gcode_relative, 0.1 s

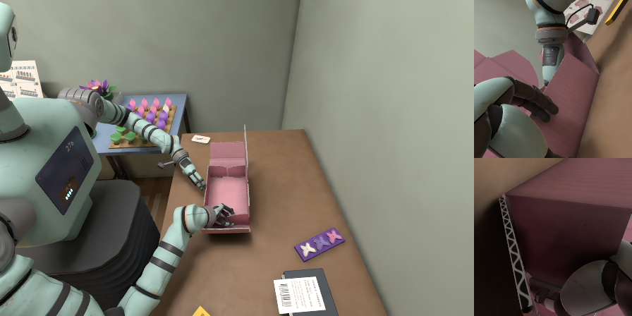R 484 10 20, 68 -17 -71, 17 98 -7, 0, tips 14 34 103, 19 44 105, 3 45 106. L 360 168 44, 40 -33 -85, -47 73 -50, 54, tips 12 -6 104, 17 -72 105, 3 -73 105. Base. Camera 477 -420 725, 5 73 -68, 100 -7 -1

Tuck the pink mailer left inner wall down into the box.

T1 G91 G1 X-0.7 Y0.3 Z-0.3 A-1.4 B-2.0 C-1.9 S0.0
T2 G91 G1 X0.0 Y0.3 Z0.0 A0.0 B0.0 C0.0 S54.3
